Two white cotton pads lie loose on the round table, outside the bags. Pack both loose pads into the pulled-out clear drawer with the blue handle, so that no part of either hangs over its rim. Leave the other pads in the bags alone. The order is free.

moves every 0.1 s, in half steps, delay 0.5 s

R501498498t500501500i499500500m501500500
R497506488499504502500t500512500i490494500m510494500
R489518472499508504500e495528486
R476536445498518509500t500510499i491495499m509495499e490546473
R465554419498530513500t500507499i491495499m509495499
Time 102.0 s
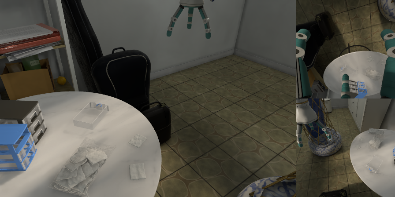C534 R537564455500600500481500402142t500418647i571541647m429541647e601501467

R458566402495542516500t500506500i490495500m510495500
R456570392493550520500t500506500i490494500m510494500
R454570388489556522500t500506500i489494500m511494500
R454568388486560525500t500507500i490494500m510494500
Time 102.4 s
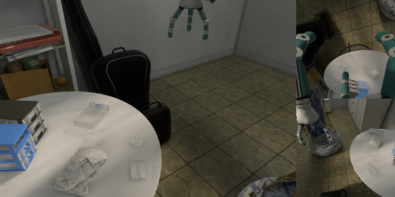C534 R536566453499600500478499402126t500429647i561535647m439535647e600503466

R453564393482562527500t500508500i490494500m510494500e513568440
R456560395481564526500t500508500i490494500m510494500
R457552401478564526500t500509500i490494500m510494500
R460550403476564525500t500509500i490494500m510494500
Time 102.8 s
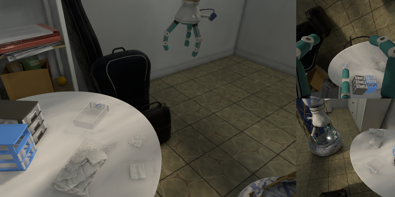C534 R529577438490600498456494410103t500437647i550529647m450529647e598512459

R459544407474564525500t500511500i496497500m504497500
R463542410471562526500t500512500i496497500m504497500
R461538411468562526500t500512500i497498500m503498500
R463538413465560524500t500502500i494497499m506497499
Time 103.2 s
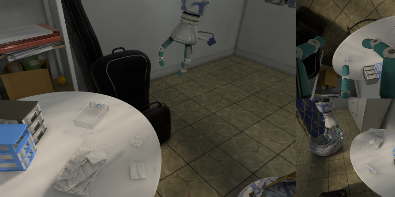C534 R521587420476597496430480431078t500447646i538522647m462522647e599524449

R463538413463560523500t500509497i484491495m516491495e525580419
R462534414462558521500t500504499i496498499m504498499
R463536413459556522500t500510498i493496497m507496497
R461534411458554523500t500498502i508505503m492505503
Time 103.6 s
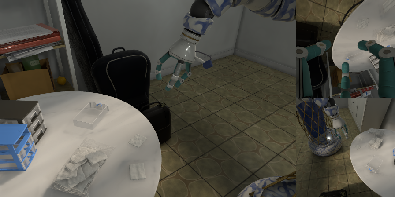C534 R514594405461592493415462463058t500461647i531517647m469517647e601536437

R461536411456554522500
R463540410454552521500
R463546410453550520500t500499500
R462550407451546519500
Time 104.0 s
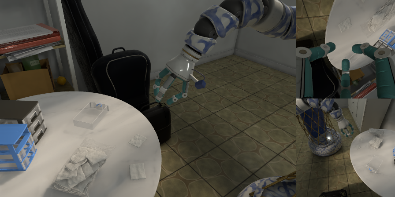C534 R507601389447584490415447506037t500470645i521512644m479512644e606553420

R462558404451544519500
R461572401450542517500
R462574404455536517500
R469576417466526512500
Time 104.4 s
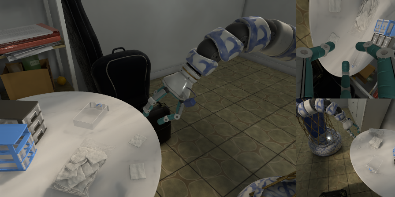C534 R501606377435575488427444539049t500467647i528516647m472516647e609562407

R475562436480514507500
R482548457
R489532474
R495516486499500502500
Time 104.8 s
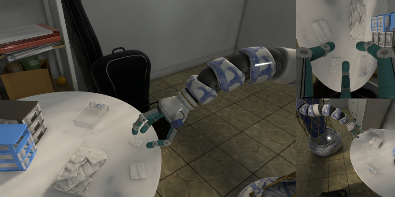C534 R494616362425565486446453570050t500467646i528516647m472516647e612572384

hold
R500502497
hold
hold
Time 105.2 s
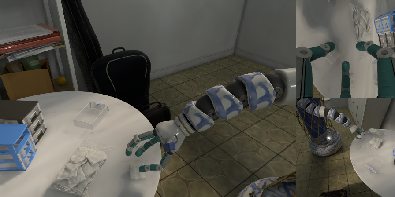C534 R490626352422560485454460579050t500467646i528516647m472516647e611576369

R500502500t500501500
R500508500
R500512500
R498514499
R498514499
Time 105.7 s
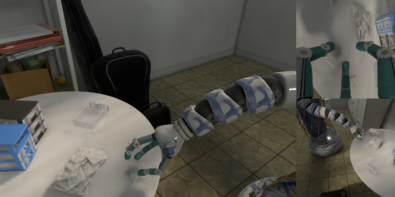C534 R490628351421560485454460580050t500467646i528516647m472516647e611576368

R498514499
R500514500
R500514500
R500514500
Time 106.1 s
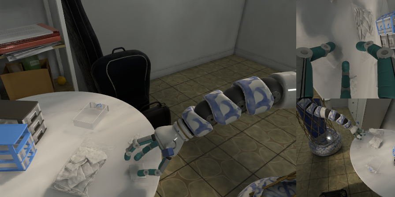C534 R489629351421560485454460580049t500468646i528516647m472516647e610577368

R500514500
R500514500
R500516500
R500500500m500499500
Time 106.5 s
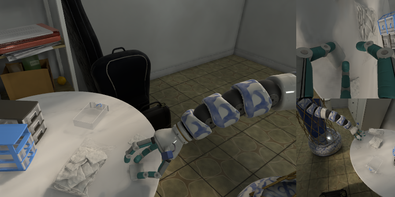C534 R489632352421560485454460580049t500468646i528516647m472516647e610577368

hold
Rt500497501
R501498498m499499500
Rt500498501
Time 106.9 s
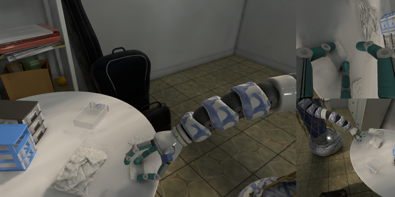C534 R489633352421560485455460580048t500469646i528516647m472517647e609578369

Rm499499500
Rt500500501i498499500m501499500
R501502498t500505500i495497500m504497500
R502506497t500506500
R504506498t500506500i495497500m505498500
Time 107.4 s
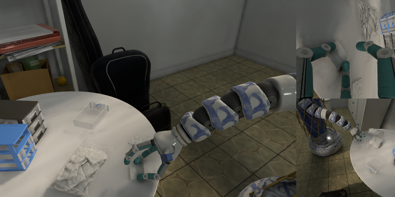C534 R489633352421560485454460580048t500468646i528516647m473516647e609578369

R504506498t500505500i495497500m505498500
Rt500505500i495497500m504497500
R503504500t500505500i495497500m504497500
R503504500t500505500i495497500m504497500
R503504500t500505500i495497499m504497500
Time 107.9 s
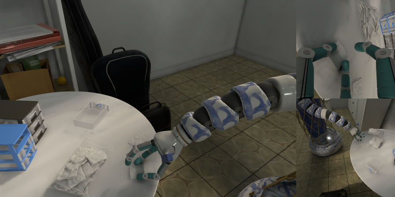C534 R489634352421560485454460580041t500472647i525514647m476514647e609578369

R503504500t500505500i495497499m504497500
R503504500t500505500i495497500m504497500
R503504500t500505500m504497500
R503504500t500505500i496497500m504497500
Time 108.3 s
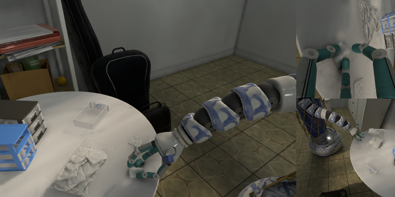C534 R490634351421560485454460580028t500479647i519511647m481511647e610578369

R503504500t500505500i495497500m504497500
R503504500t500505500i495497500m504497500
Rt500505500i495497500m504497500
R503502500t500506500i494497500m505496500
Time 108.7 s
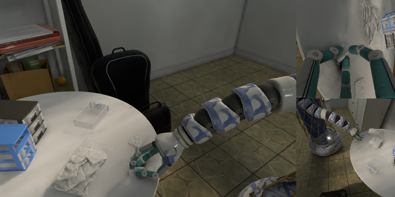C534 R490635352421560485454460579015t500486647i513508647m486508647e610578369

Rt500507499i494497499m501498499
Rt500508498i492496498
R501498498t500510495i488493493m511491494
R501490498t500517489i478487484m523484485
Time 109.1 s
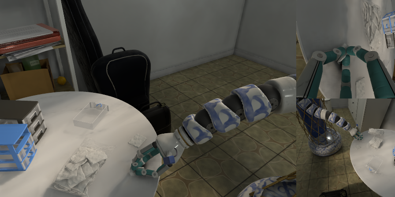C534 R491636352421560485454460580005t500491647i509505647m490507647e611579369

R500472500t500525483i469482473m532478475
R499452502t500526482i468482471m532478473
R495434506
R490422510i468483472
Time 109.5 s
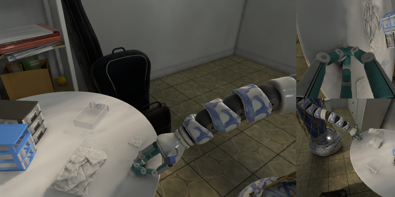C534 R491636352421560485454460580002t500494648i507504649m490509648e611579369

R486424515
R484432518
R486452515
hold
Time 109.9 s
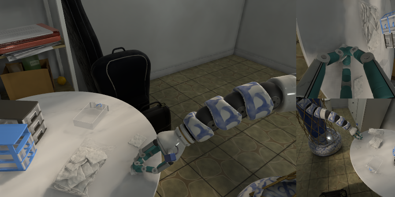C534 R491632352421560485454460579000t500494648i506503648m491508648e612578368

hold
hold
hold
hold
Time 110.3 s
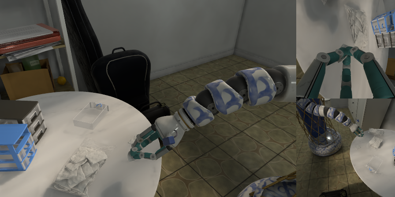C534 R489620354421560485454460580000t500495648i506503648m491508648e611574369

hold
R486492515501504498500
R472484531502508494500
R449476559502514487500e432484504
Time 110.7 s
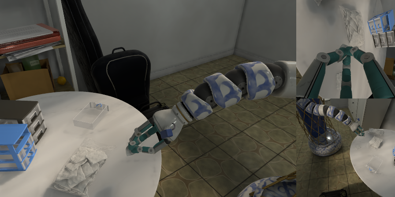C534 R488617355421560485454460580000t500495648i506503648m491508648e610574370

R431474579503520480500e400478508
R423476590502524471500
R419478592502528467500
R419480592502530464500
R424488588500530463500
R424488588499530464500
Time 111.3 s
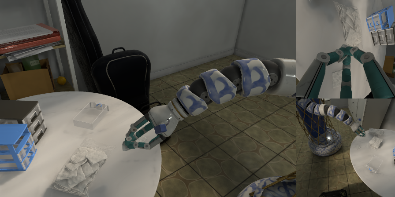C534 R485615359422562488456461581000t500495648i506503648m491508648e606572369

R427494585496530465500
R425496584497530468500e351444529
R425498584496528469500e351436529
R429504582494526471500e358434536
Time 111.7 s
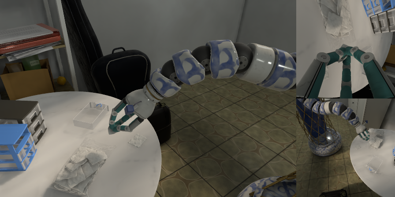C534 R472613374433574499462467586000t500495648i506503648m491508648e585567370

R429504582494522475500
R434510578496518479500
R441518573496512485500
R448520563
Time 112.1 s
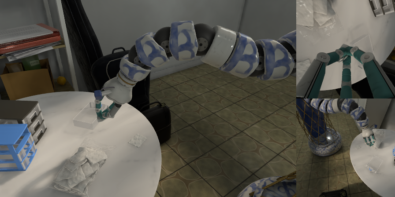C534 R460612389449586508471475592000t500495648i506503648m492508648e561559374

R465524547
R478522529
R490514513
hold
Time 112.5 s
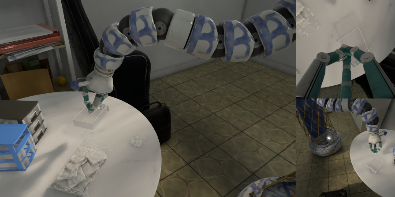C534 R448614402464593511481481596000t500495648i506503648m492508648e539549381

hold
hold
R500498500
hold
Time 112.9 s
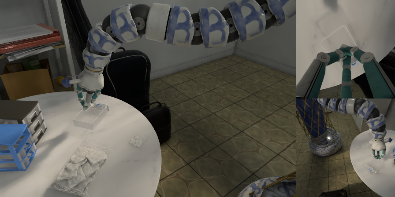C534 R441618411468594511483483597000t500495648i506502648m492508648e529545390

hold
R500496497
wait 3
R497512498
R492528497500498500500
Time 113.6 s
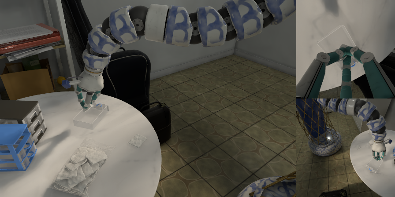C534 R441619412467594511483483597000t500495648i506502648m492508648e529545391

R492544497
R491550498
R493546500500498500500
R494532501
R500520500
hold
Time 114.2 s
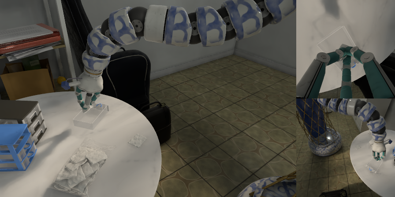C534 R440621411467594511483483597000t500495648i506502648m492508648e528545392

hold
hold
R500496500t500525483i469483473m531479474
R498492499t500515489i479489483m522484483
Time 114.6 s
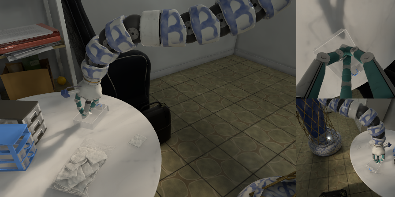C534 R438628412467594510481483597000t500495648i506502648m492508648e525545394

R501478498t500494497i500501495m502496494
R501464498t500480499i516511499m487504498
R501452498i518513499m484507499
R502452497t500483500i517512501m484508501
R501464498t500494500i507505500m493504501
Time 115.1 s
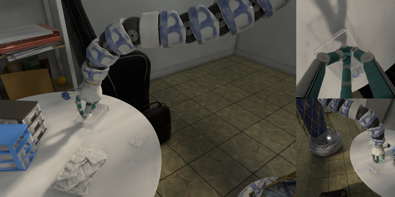C534 R438630412467594510481483597000t500495648i506502648m492508648e525545395

R498476499i502501501
hold
Ri499499500
R501498498
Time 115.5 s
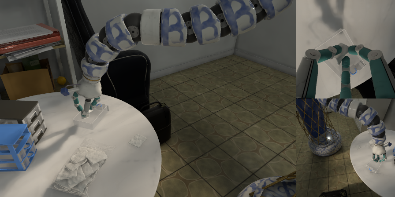C534 R438625412467594510481483597024t500479646i517509646m483510645e526545394

hold
hold
hold
R502498497
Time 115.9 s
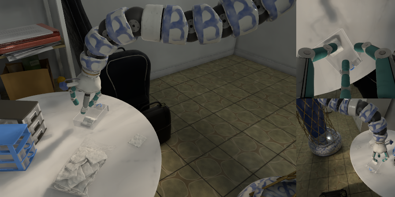C534 R438621412467594510481483597039t500473646i524514647m476514646e526544393

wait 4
R509478494t500488500i511506500m489506500
R520460490t500484500i514508500m486508500
R536448479502502507500
R548444473503504512500
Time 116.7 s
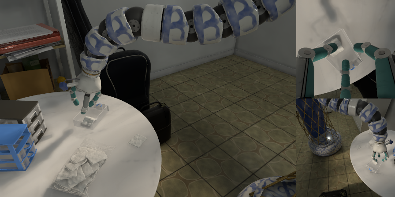C534 R438621411467594510481483597039t500473646i523513646m476514646e526544393

R561452465506504515500
R570462463508504519500
R575472459510506523500
R579478457511508526500e627554433
R583490455511508528500e635556433
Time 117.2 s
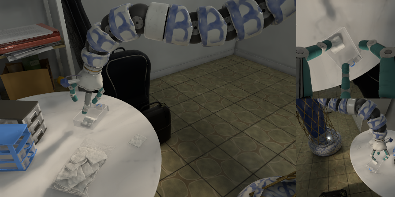C534 R441616410466594510482483597066t500458646i535520647m465520647e530545390

R583496455512508531500
R587508453513508532500
R591518451515508534500
R593528449517508535500
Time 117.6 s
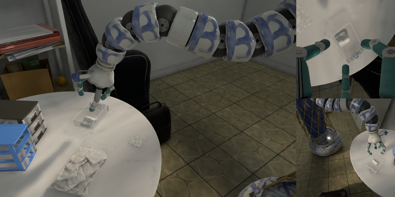C534 R451609405458589514486478596071t500457646i537521646m462522646e545551379

R597548447517510535500
R595566446517508535500
R581576451512506527500
R563576459510502517500
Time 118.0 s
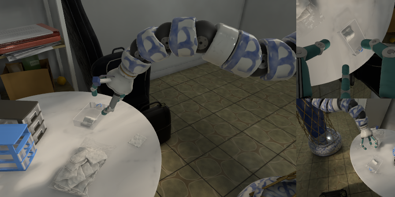C534 R464608398445581521494471596071t500457646i537521646m462522646e567560368

R540562473
R524550481
R513532490
R505516496499500502500
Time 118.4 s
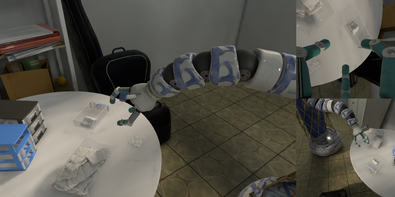C534 R478614391432567531505463593071t500457646i537521646m462522646e591567357

hold
hold
R501500498
hold
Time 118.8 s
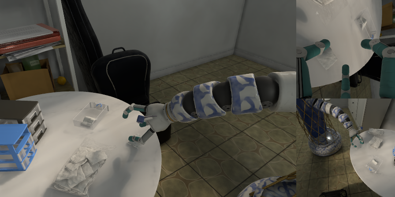C534 R487626385428560534509460591071t500457646i537521646m462522646e602570351

R504504498t500505500i496498500m504498500
R505512496
R508522496t500505500i496498500m504498500
R506530495t500505500i496498500m504498500
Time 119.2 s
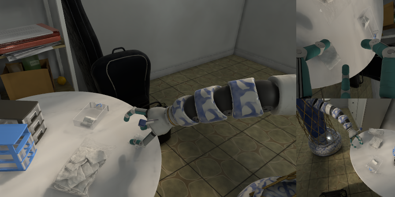C534 R487627385428560534510460591071t500457646i537521646m462522646e602571351

R506530495t500505500i496498500m504498500
R505526496t500505500i496497500m504497500
R504518498t500505500i496497500m504497500
R503510500t500505500i496498500m504498500
Rt500505500i496498500m504498500
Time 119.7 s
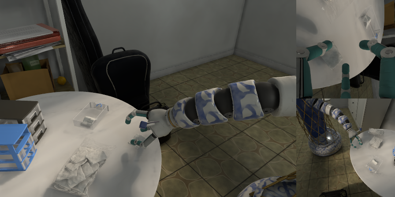C534 R488629385428560534510460591062t500462646i534520647m466520646e603571351

R503504500t500504500i496498500m503497500
R504504498t500504500i496498500m503497500
Rt500504500i496498500m503497500
R502504497t500504500i496498500m503497500
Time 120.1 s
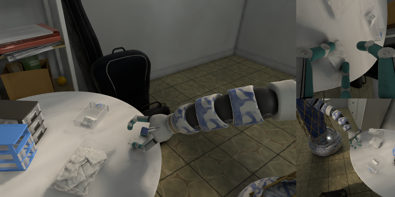C534 R489633384428560534510460591048t500470646i528516646m472517646e603572350

R501504498t500504500i496498500m503497500
R503504500t500504501i496498500m503497501
R503504500t500503501i496497500m502498501
R504504498t500504500i496497500m503497500
